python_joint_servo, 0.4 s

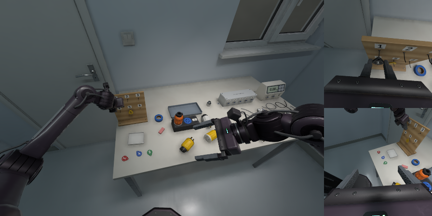R joints 8 66 3 136 -71 20 -122, 362 -123 307, 11 79 -61, 99 -10 5, 110. L joints 44 43 -36 90 -65 -55 -71, 650 285 196, 61 14 -78, 23 -97 0, 31. Torso joints 786. Camera 137 2 700, 71 2 -71, 2 -100 0
right.servo_j([0.145, 1.152, 0.059, 2.367, -1.231, 0.354, -2.128])
right.gripper.move(0.110)
left.servo_j([0.773, 0.744, -0.623, 1.578, -1.140, -0.966, -1.247])
left.gripper.move(0.031)
torso.move(0.786)

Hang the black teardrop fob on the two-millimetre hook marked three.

right.servo_j([0.142, 1.152, 0.062, 2.368, -1.231, 0.354, -2.128])
left.servo_j([0.801, 0.699, -0.570, 1.594, -1.386, -0.984, -1.074])
left.gripper.move(0.026)
